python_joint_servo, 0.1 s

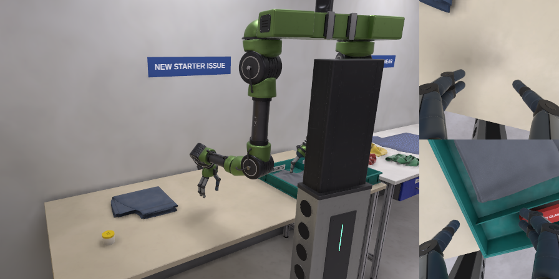R joints 25 -5 99 42 -103 76, 426 -295 150, 8 2 -100, -11 -99 -3, 105, tips 0 -62 145, 12 60 147, -12 60 147. L joints 22 -7 97 40 -90 90, 419 281 122, 0 0 -100, 37 -93 0, 83, tips 0 51 146, 12 -49 146, -12 -50 147. Torso joints 836. Base. Camera -908 821 815, 89 -36 -28, -38 -93 0
right.servo_j([0.437, -0.080, 1.732, 0.729, -1.790, 1.325])
right.gripper.move(0.105)
right.move_thumb(0.000, -0.062, 0.145)
right.move_index(0.012, 0.060, 0.147)
right.move_middle(-0.012, 0.060, 0.147)
left.servo_j([0.384, -0.121, 1.699, 0.696, -1.575, 1.573])
left.gripper.move(0.083)
left.move_thumb(0.000, 0.051, 0.146)
left.move_index(0.012, -0.049, 0.146)
left.move_middle(-0.012, -0.050, 0.147)
torso.move(0.836)
base.move(0.000, 0.000, 0.000)

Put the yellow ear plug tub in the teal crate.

left.move_index(0.012, -0.050, 0.146)
base.move(-0.002, 0.061, 0.022)
